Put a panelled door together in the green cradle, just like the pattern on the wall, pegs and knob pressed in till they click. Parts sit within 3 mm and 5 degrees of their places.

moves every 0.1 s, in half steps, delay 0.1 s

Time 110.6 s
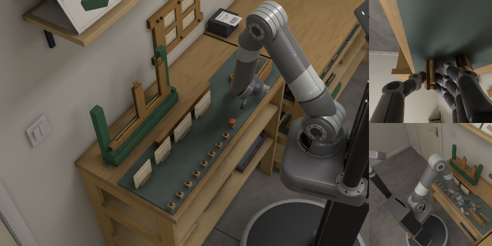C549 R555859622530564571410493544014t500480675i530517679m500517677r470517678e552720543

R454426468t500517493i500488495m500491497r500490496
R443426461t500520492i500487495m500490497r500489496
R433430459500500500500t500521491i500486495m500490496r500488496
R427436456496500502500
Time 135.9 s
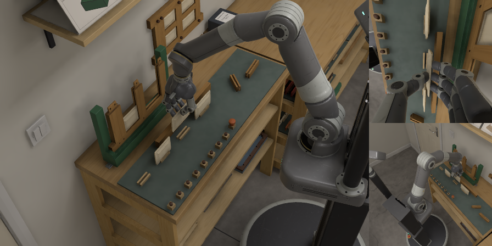C549 R476833568491599505417489555000t500486676i530510678m500509678r470509678e560713531

R472402530
R467404534
R461406535
R457410537
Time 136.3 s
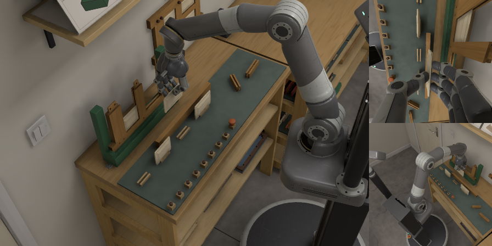C549 R468811575491599505417490555000t500486676i530510678m500509678r470509678e560713532

R455416541500500498500
R450424544
R448440544i500490495m500486494
R449456542
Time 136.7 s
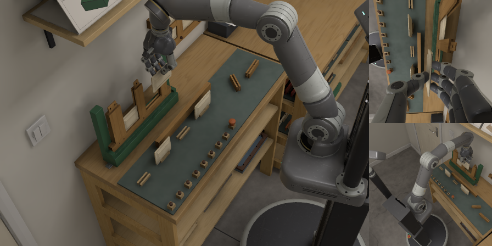C549 R458794584492600505417490555000t500486676i530510678m500509678r470509678e552718537

R453474536
R460490529
R468500522
R479504514
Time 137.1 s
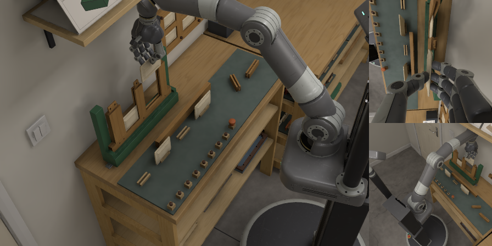C549 R449791590492600505417491555000t500486676i530510677m500509678r470509678e542726542

R487504509
R494504504
hold
hold
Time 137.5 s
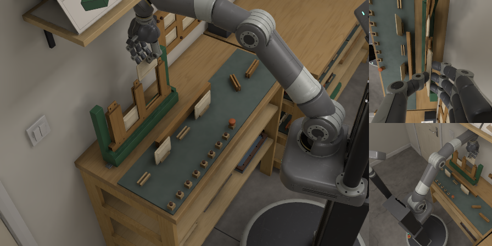C549 R447792592492600505417490555000t500486676i530510677m500509678r470509678e540728543

hold
R500500500
R500502502
R498506502500498500500i500490496r500490496
R498508502
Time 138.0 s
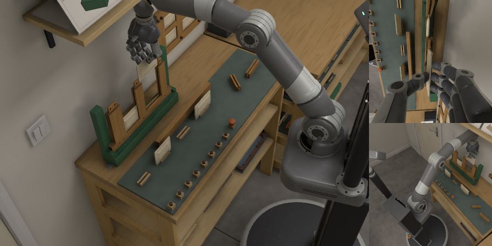C549 R447792592492600505417490555000t500486676i530510677m500509678r470509678e540728543

R498510500
R500510500
R500510500
R502510500
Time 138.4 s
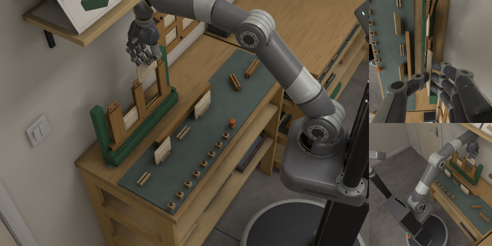C549 R447795592492600505417490555000t500486676i530510678m500509678r470509678e540728543

R502510500
R500508500
R500508500
hold
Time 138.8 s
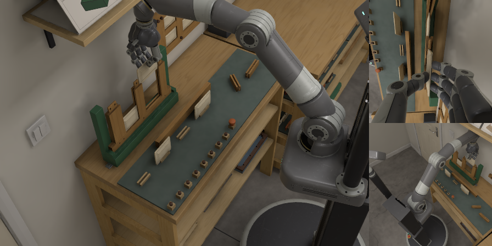C549 R447797592492600505417490555000t500486676i530510678m500509678r470509678e540728543

hold
hold
hold
R500510500
R500524500
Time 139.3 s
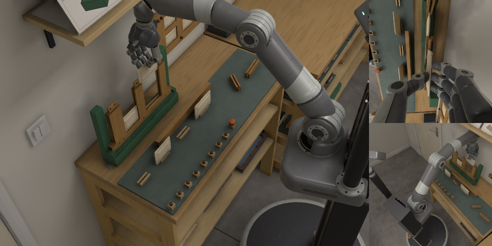C549 R447798592492600505417490555000t500486676i530510678m500509678r470509678e540728543

R500540500
R500552500m500485493
R500560500e501504510
R500562500
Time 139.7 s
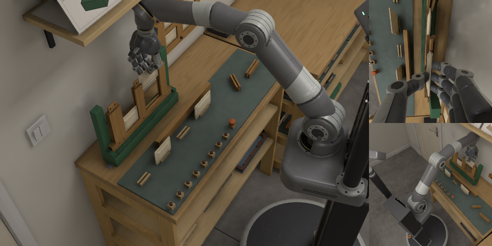C549 R447809592492600505417491555000t500486676i530510678m500509678r470509678e540729544

R502560500
R500560498
R500560498
R500560500
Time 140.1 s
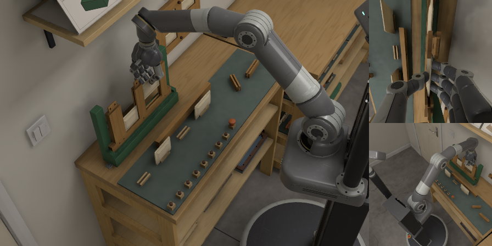C549 R447822592492600505417491555000t500486676i530510678m500509678r470509678e539731546

R500556500
R500550500
R502536500
R502524500
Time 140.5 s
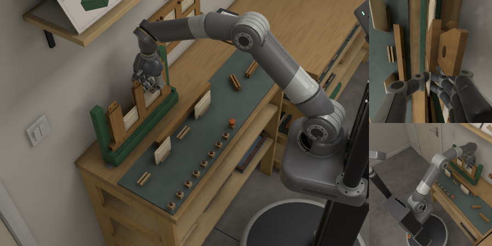C549 R447833592492600505417491555000t500486676i530510678m500509678r470509678e537733547

R500514500
R500508500t500517492i500493497m500488495r500492497
Rt500506498i500497499m500496499r500497499
Rt500499500i500501500m500501500r500501500
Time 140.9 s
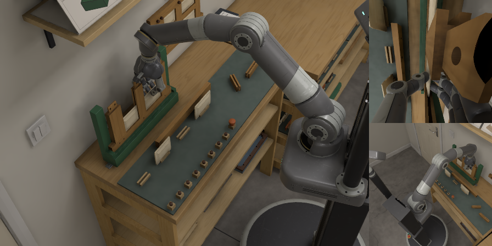C549 R447835592492600505417490555001t500485676i530510678m500509678r470509678e536734547

R500504500t500498500i500502500m500502500r500502500
Rt500497500i500503500m500503500r500503500
Rt500496500i500504500m500504500r500504500
Rt500491500i500508500m500510500r500509500
Rm500508500
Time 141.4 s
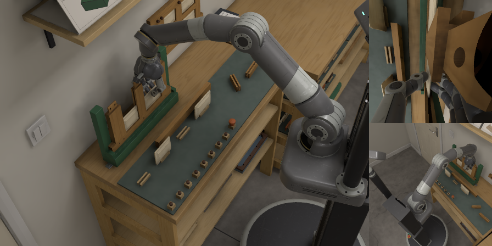C549 R447836592492600505417490555008t500482676i530514678m500513678r470513678e536734547

Rt500497500r500506500
Ri500503500
hold
hold
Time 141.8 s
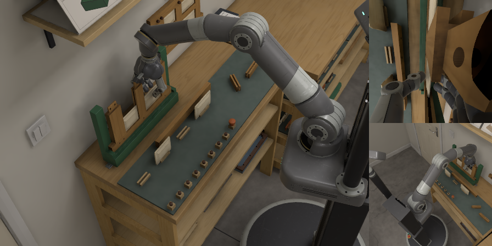C549 R447835592492600505417490555020t500477676i530520678m500520678r470520678e536734547

R500492500
R502484498
R508470495500498500500
R517460489500494500500t500496500i500504500m500504500r500504500
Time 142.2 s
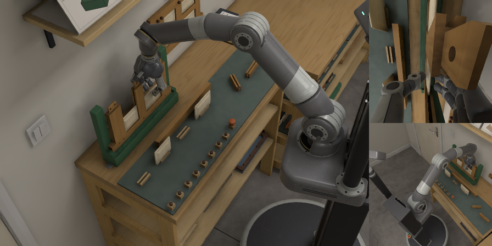C549 R448832591492600505416490554019t500477676i530521678m500520678r470520678e538732546

R534454481500490500500m500505500r500505500
R554454472500484498500t500496500
R575464466500478498500
R589474463498474498500
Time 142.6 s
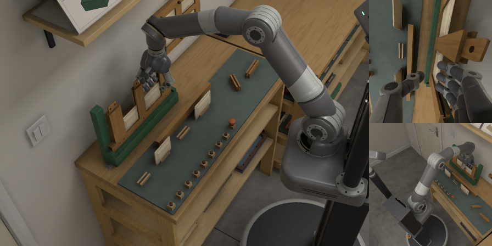C549 R456823587491599505412490546028t500474676i530524678m500525678r470525678e545725543

R599484470498472498500
R602488478498472498500
R605496490498472498500
R606500502498472498500
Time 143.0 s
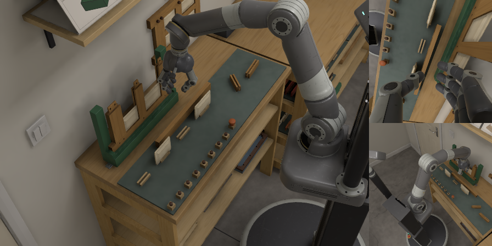C549 R481820581491600503403490524029t500473676i530525678m500525678r470525678e567711535

R603508518498472498500
R600514532498472498500
R595520544498472498500
R588524553500472498500
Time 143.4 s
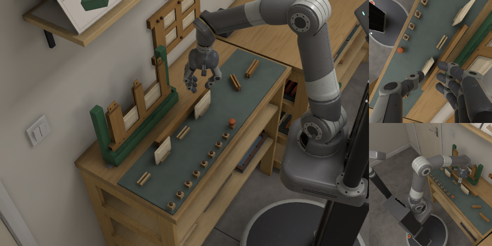C549 R503823587491600500400491502029t500473676i530525678m500525678r470525678e578708533

R581530563500474500500
R575532570500474500500
R568536574500474500500
R562540577500476500500
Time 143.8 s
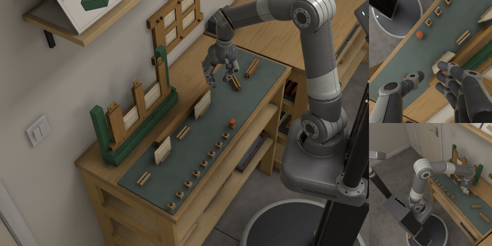C549 R520830602490599498402490482029t500473676i530525678m500525678r470525678e580709539

R556542581500482500500
R552546584500488500500
R544552584502494500500
R538556579502498500500
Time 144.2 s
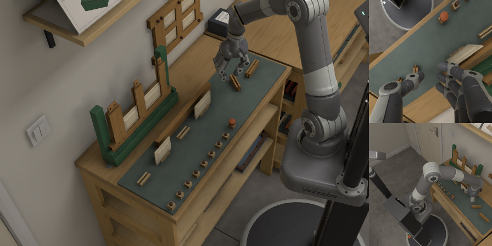C549 R531840620490599496405490472029t500473676i530525678m500525678r470525678e578714553

R529558568
R522558558
R515552539
R506544523
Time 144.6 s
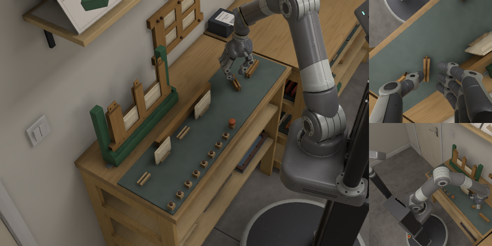C549 R536853633490599496405490472029t500473676i530525678m500525678r470525678e576722566

R501528510
R500516502
R500506500
R500502498
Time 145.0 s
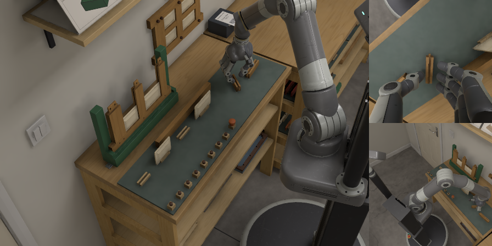C549 R536858635490599497405490472029t500473676i530525678m500525678r470525678e575725569

hold
hold
R500506500
R500514502500498498500
R498524502
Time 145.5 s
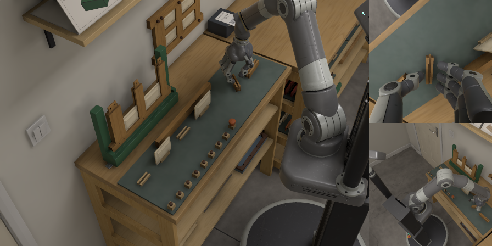C549 R536859635490599497405490472029t500473676i530525678m500525678r470525678e575725570

R498532502
R500532500
R500526500
R500518500
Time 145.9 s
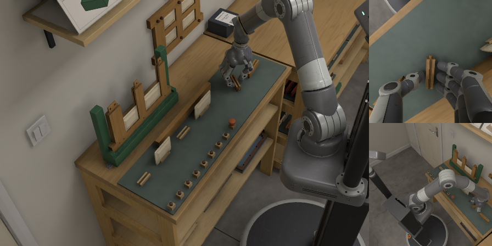C549 R536865635491600497405491471029t500473676i530525678m500525678r470525678e573728573

R500508500
hold
hold
R500500500t500506500i500496500m500494500r500494500
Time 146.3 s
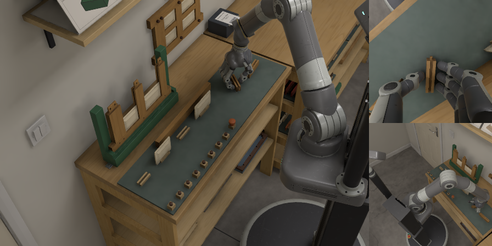C549 R536867635491600497405491471029t500473676i530524678m500525678r470525678e573729573

hold
Ri500496501m500494500
Rt500506500i500496501m500494500r500494500
Rt500503500i500495500m500494500r500494500
Rt500500499i500494499m500499499r500499499
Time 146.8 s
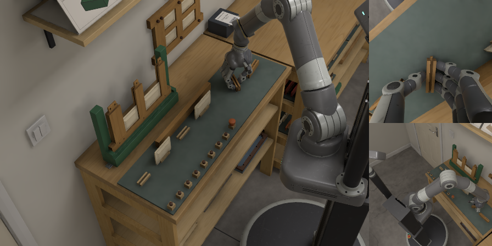C549 R536867635491600497405491471016t500478677i530519679m500518679r470518679e573729573

Rt500506498i500497499m500496499r500497499
Rt500515494i500494497m500493497r500493497
Rt500524490i500491496m500488496r500489496
Rt500525489i500489495m500487495r500487495
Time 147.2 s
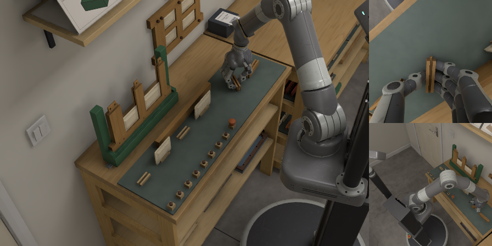C549 R536867635491600497405491471014t500480676i530518678m500518678r470518678e573729573

R500496498i500488496
R498490498
R491478491500504500500
R481462480500508500500
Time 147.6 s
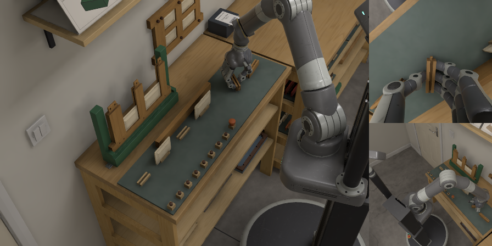C549 R535865634491600497404491472014t500480676i530518678m500518678r470517678e573727572

R471448466500510500500
R458438453500514500500
R446436442500516498500
R441438435500518498500
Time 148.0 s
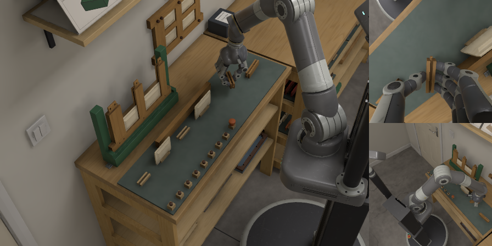C549 R527852624491600499402491482014t500480676i530518678m500518678r470517678e572720560

R437440433500518500500
R435444433498518500500
R433446433498518500500
R431446432498518500500
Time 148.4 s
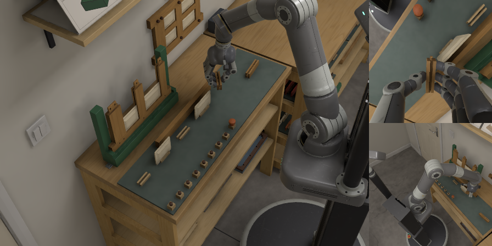C549 R512839609491600500400491496014t500480676i530518678m500518678r470517678e570714547

R431448432498520500500
R431450434500520500500
R427450434500518500500
R427450432498518500500
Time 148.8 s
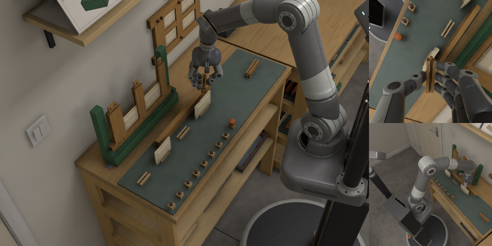C549 R497828594491600502401491511014t500480676i530518678m500518678r470517678e569711537

R427452432498518500500
R427454436500518500500
R423454436500518500500
R421456436500518500500
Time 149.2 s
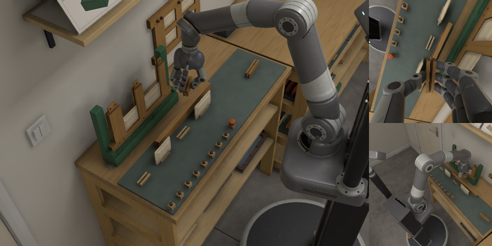C549 R481817580492600503404491525014t500480676i530518678m500518678r470517678e566711532

R421458440500518500500
R418458441500518502500
R414460443500518502500
R412464447500518500500
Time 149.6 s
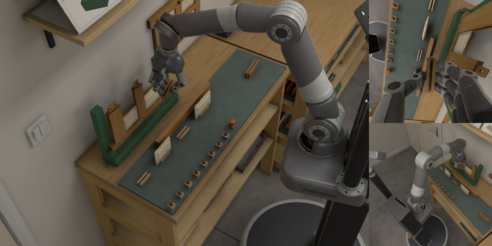C549 R463808566492600504408491538014t500480676i530518678m500518678r470517678e558714529

R409468457500518500500
R404474468500518502500
R407484483500516502500
R412494497500514502500
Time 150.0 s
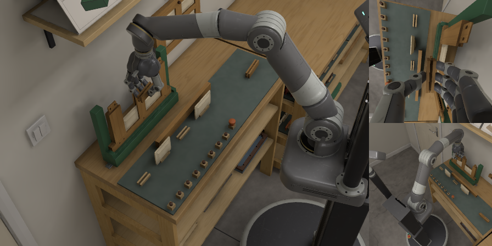C549 R443802559493600505414491551014t500480676i530518678m500518678r470517678e542723529

R425502508500510502500
R443508516500506502500
R461512517
R477512514
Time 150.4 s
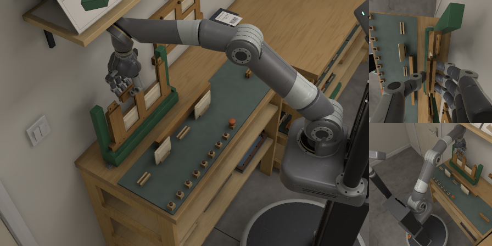C549 R429803561493600505417491555014t500480676i530518678m500518678r470517678e529734531

R489510509500500502500
R496508504
hold
hold
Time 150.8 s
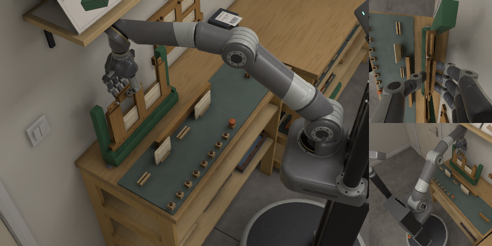C549 R427805562492600505417491555014t500480676i530518678m500518678r470517678e528736532

hold
R500500502
R500504502
R500506502502500500500
R500508500
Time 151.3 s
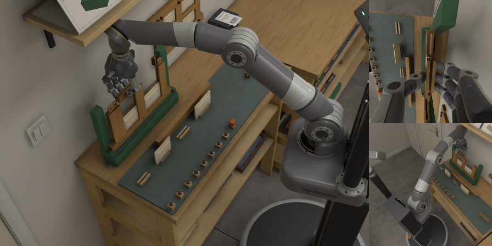C549 R427806562492600506417490555014t500480676i530518678m500518678r470517678e528736532

R500508500
R500510500
R500510500
R500510500
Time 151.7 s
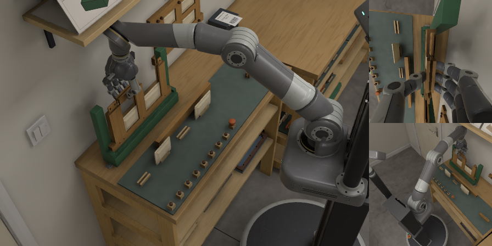C549 R427808562492600506417490555014t500480676i530518678m500518678r470517678e528736532

R500510500
R500508500
R500506500
R500504500
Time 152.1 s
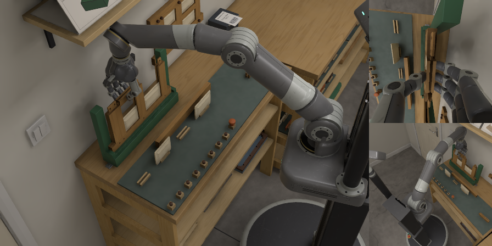C549 R427810562492600506417490555014t500480676i530518678m500518678r470517678e528736532

hold
hold
hold
R502512500
R502526500
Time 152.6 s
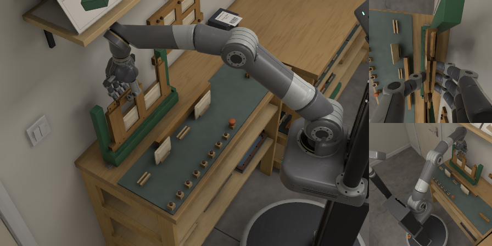C549 R427811562492599506417490555014t500480676i530518678m500518678r470517678e528736532

R500544500
R500556500
R500560500
R500556500
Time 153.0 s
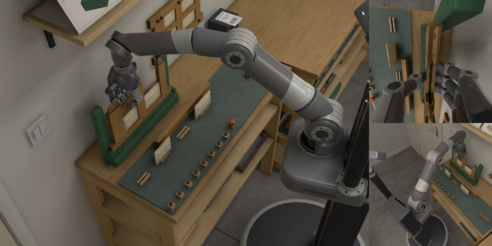C549 R427823562492600506417490555014t500480676i530518678m500518678r470517678e527737532

R500544500
R500530500e499504510
R502516500
R502508500t500517493i500491497m500489496r500490497
